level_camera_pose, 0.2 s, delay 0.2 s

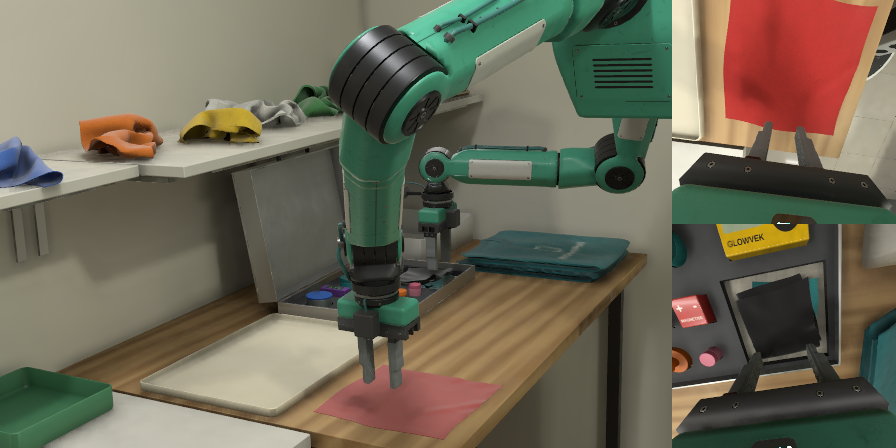R 202 525 1985, 1 100 -1, 47 0 88, 65. L 46 516 1303, 3 100 6, 85 0 -52, 34. Base. Camera 585, -1 21 98, 100 4 0
R551631746501600499547500588065 L512629576503600506585500448034 B500500500

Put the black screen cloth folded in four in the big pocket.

R551634746
